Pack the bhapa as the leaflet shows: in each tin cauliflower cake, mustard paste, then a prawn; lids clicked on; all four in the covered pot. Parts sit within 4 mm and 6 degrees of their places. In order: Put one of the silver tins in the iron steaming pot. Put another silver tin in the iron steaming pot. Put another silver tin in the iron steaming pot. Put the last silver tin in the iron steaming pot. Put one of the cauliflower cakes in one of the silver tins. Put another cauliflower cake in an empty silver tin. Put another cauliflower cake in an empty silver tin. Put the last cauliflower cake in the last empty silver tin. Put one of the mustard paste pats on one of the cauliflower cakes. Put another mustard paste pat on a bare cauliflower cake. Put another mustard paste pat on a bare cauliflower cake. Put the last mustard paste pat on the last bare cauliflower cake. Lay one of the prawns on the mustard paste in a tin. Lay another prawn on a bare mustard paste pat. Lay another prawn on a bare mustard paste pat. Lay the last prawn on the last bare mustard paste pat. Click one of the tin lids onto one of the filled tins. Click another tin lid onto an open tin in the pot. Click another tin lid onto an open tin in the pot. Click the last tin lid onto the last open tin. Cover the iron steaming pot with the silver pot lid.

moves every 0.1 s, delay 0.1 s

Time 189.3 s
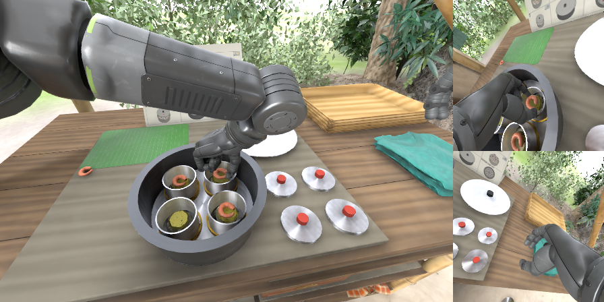C539 R586537306500600499506501600033t515523624i523571625m507571625r490540566l479539559e629538240 L495577319500600499587500451017t515476624i515431625m507457571r490460563l478461557e445507283

Lt500501500i500499500
Lt500501500i500499500
Lt500502500i500498500
Lt500503500i500497500
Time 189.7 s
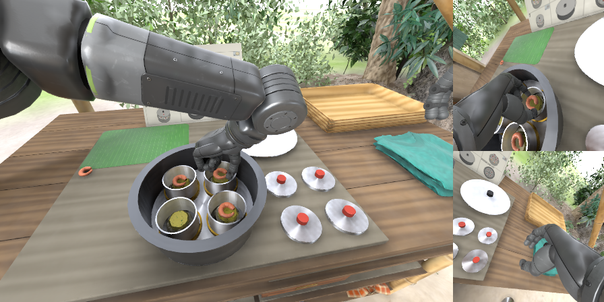C539 R586537306500600499506501600033t515523624i523571625m507571625r490540566l479539559e629538240 L495577319500600499587500451019t515477625i515430626m507457570r490460563l478461557e445507283

Lm500500501
Lm500500502r500500502l500500502
Lm500500502
hold
hold
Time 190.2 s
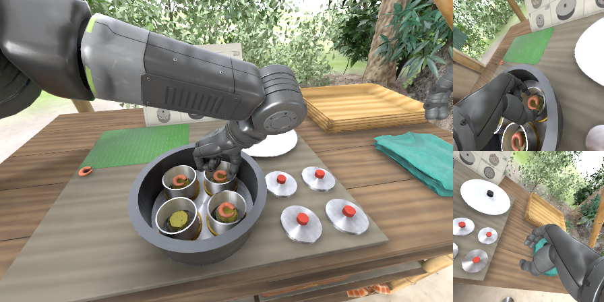C539 R586537306500600499506501600033t515523624i523571625m507571625r490540566l479539559e629538240 L495577319500600499587500451022t514479625i515427626m507457572r490460565l478461559e445507283

L499485499501499500500
L497471499501498500500t501501500
L488463500500496500500t501500500m500500501
L475467502500495500500r500500501
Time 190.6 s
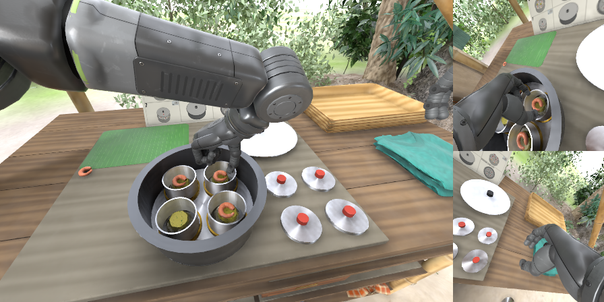C539 R586537306500600499506501600033t515523624i523571625m507571625r490540566l479539559e629538240 L494570319500600500588500452023t515480625i515427626m507457573r490460565l478461559e445505281

L460479506500494500500l501500501
L448490508500494500500m499500501e461497492
L442498509500494500500e458500492
L442499508500494500500e458502491
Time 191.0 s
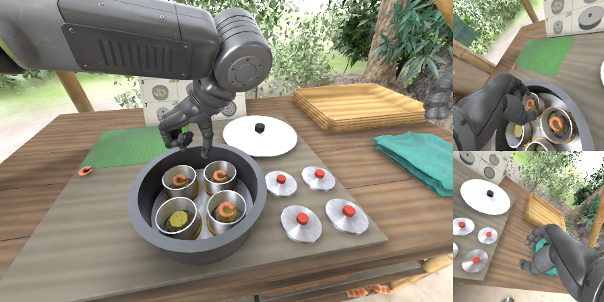C539 R586537306500600499506501600033t515523624i523571625m507571625r490540566l479539559e629538240 L475562322500600500592500460023t515480625i515427626m506457574r490460566l479461560e429502277

L442499508500493500500e459505491
L442500508500493500500e461507490
L442500508500494501500e462508489
L443501508500494501500e464509488
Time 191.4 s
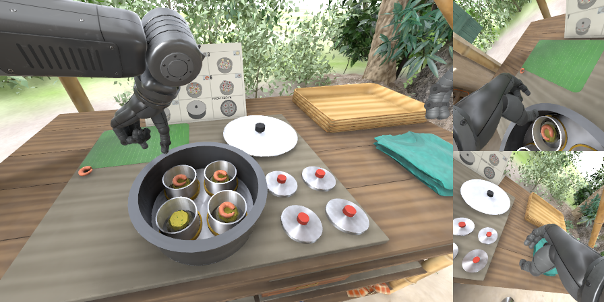C539 R586537306500600499506501600033t515523624i523571625m507571625r490540566l479539559e629538240 L456562325501600500595499468023t515480625i515427626m506457574r490460566l479461560e416503274

L443505508500494501500e466512489
L443510508500493500500e467514489
L444514508501493500500e469516490
L445516508501493500500e471517490
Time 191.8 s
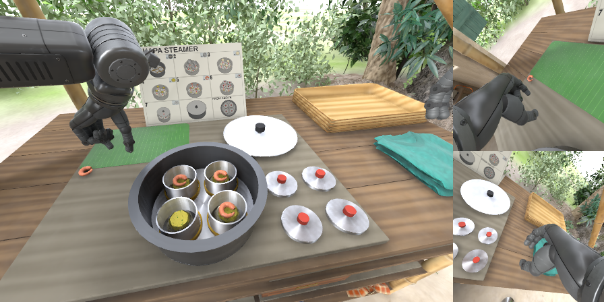C539 R586537306500600499506501600033t515523624i523571625m507571625r490540566l479539559e629538240 L433565329501600499597499476023t515480625i515427626m506457574r490460566l479461560e402508269

L445518508500494501500e474518491
L446518508500494501500
L447518507500494501500e474526494
L451518506501494500500
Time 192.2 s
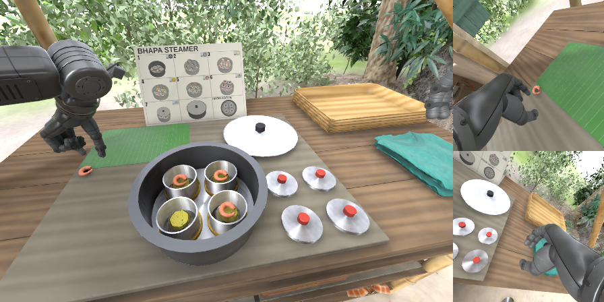C539 R586537306500600499506501600033t515523624i523571625m507571625r490540566l479539559e629538240 L409574333500600499599500486023t515480625i515427626m506457574r490460566l479461560e389518265

L465519504501496500500
L481519502501497501500
L494513501
hold
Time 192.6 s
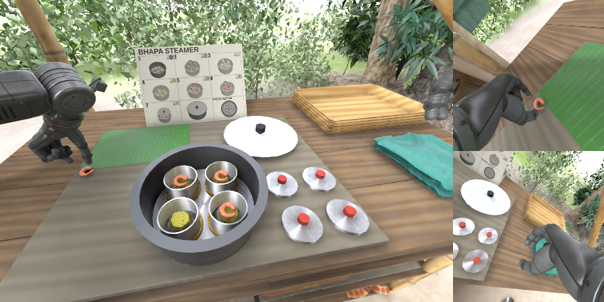C539 R586537307500600499506501600033t515523624i523571625m507571625r490540566l479539559e630538240 L399581335500600500600500490023t515480625i515427626m506457574r490460566l479461560e384524264

L500499499
hold
hold
hold
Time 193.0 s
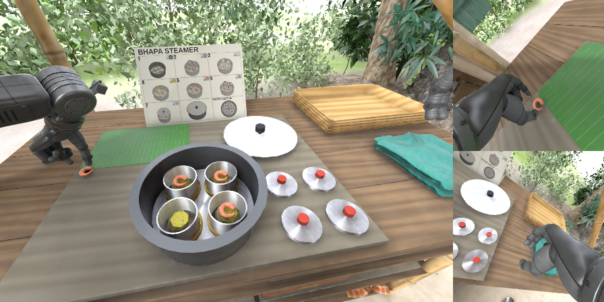C539 R586537307500600499506501600033t515523624i523571625m507571625r490540566l479539559e629538240 L399582335500600500600500490023t515480625i515427626m506457574r490460566l479461560e384524264

hold
hold
hold
L501499499
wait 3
L500510499t500502500i500497500
L500520499
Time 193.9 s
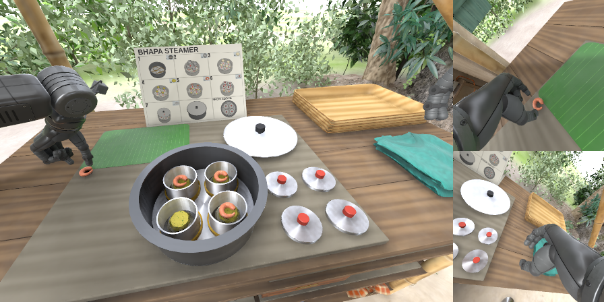C539 R586537307500600499506501600033t515523624i523571625m507571625r490540566l479539559e629538240 L400582335500600500600500490023t515480625i515427626m506457574r490460566l479461560e384524265

L500523499
L500516500
L500508499
hold
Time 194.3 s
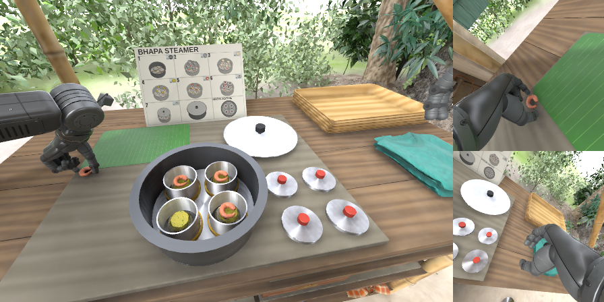C539 R586537307500600499506501600033t515523624i523571625m507571625r490540566l479539559e629538240 L400590335500600500600500490026t515482625i515424626m506457574r490460566l479461560e384527266

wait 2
Lt500497500i500503500
Lt500494500i500505500
hold
Li500506500
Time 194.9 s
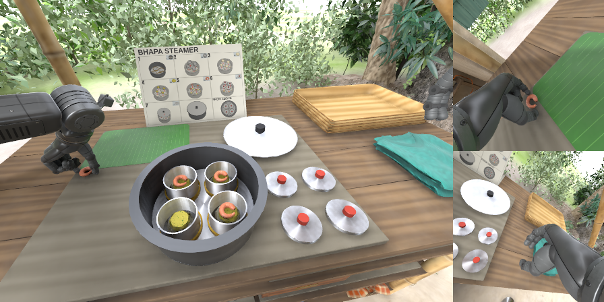C539 R586537307500600499506501600033t515523624i523571625m507571625r490540566l479539559e629538240 L400590335500600500600500490023t516479625i515426626m506457574r490460566l479461560e384528266

Lt500495500i500506500
L499501499t500495500i500506500
Lt499495500i500507500
L500501499t499499499i500506499
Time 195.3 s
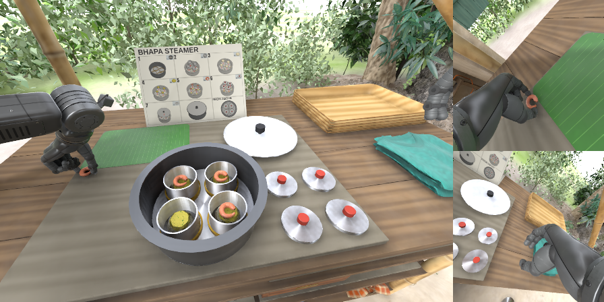C539 R586537307500600499506501600033t515523624i523571625m507571625r490540566l479539559e629538240 L399590335499600501600501490017t515475625i515429626m506457574r490460566l479461560e384528266

Lt500496499m500500499r500500499l500500499
Lm500499498r500500498l500500498
Lt501495499i501507498m500500498
Li501507499m500500498r500499498l500500498
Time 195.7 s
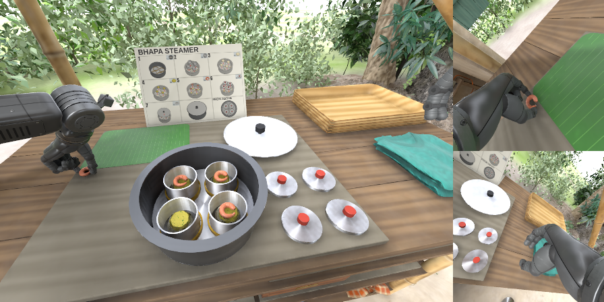C539 R586537307500600499506501600033t515523624i523571625m507571625r490540566l479539559e629538240 L399590335499600500600501490017t515475625i515430626m506456573r490460565l479461558e384528266

hold
hold
L500495499499501499500
L501487499
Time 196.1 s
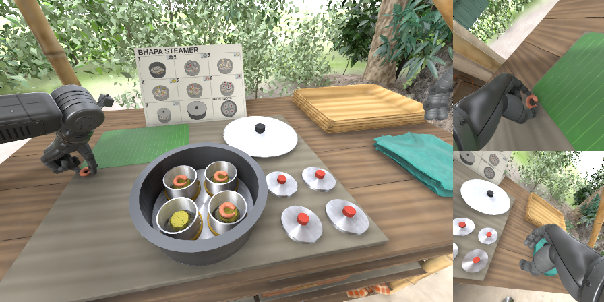C539 R586537307500600499506501600033t515523624i523571625m507571625r490540566l479539559e629538240 L399590335499600500600501490016t516475624i515430626m506457571r490459563l479461557e384528266

L506476496500504500500
L514470491501507500500
L528470483500511500500
L540473476500513500500
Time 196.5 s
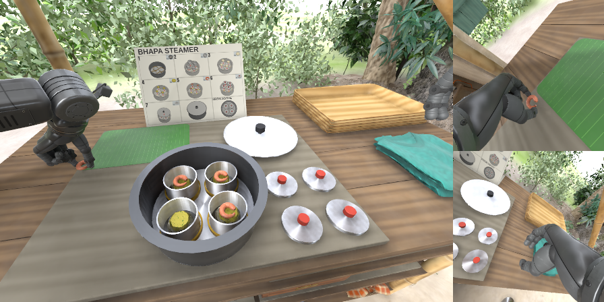C539 R586537306500600499506501600033t515523624i523571625m507571625r490540566l479539559e629538240 L405580332500600500598500481016t516475624i515431626m506457571r490459563l479461557e383524263

L548475473500515500500e506484495
L548475473500516500500e509482496
L549475473499516499500e511481498
L549475472499516499500e513481499
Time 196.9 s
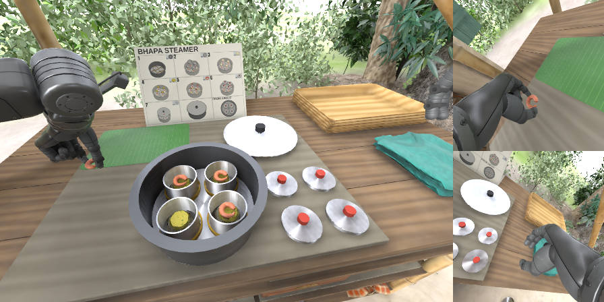C539 R586537306500600499506501600033t515523624i523571625m507571625r490540566l479539559e629538240 L424570321500600500592500461016t516475624i515431626m506457571r490459563l479461557e386517261

L549479471499515500500e516480501
L550484471500515500500e519480503
L552490471500515499500e522481506
L553495470499515499500e525480507
